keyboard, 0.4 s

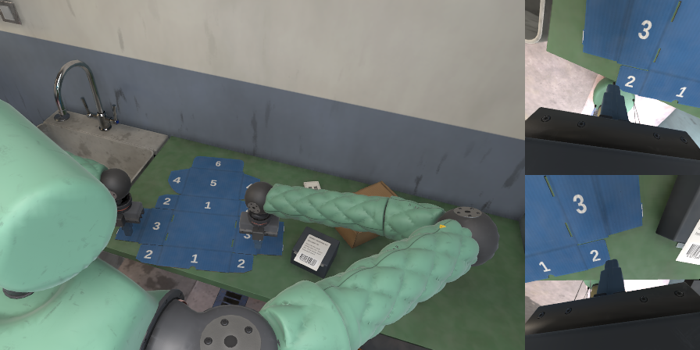R 29 1008 733, 0 100 0, 100 0 -9, 0. L -373 1010 770, 0 100 0, 100 0 -10, 0. Base. Camera 1111, 3 70 72, 100 -4 0

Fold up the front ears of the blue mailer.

R> f72 w1 q3 L> d2 f70 s1 e1
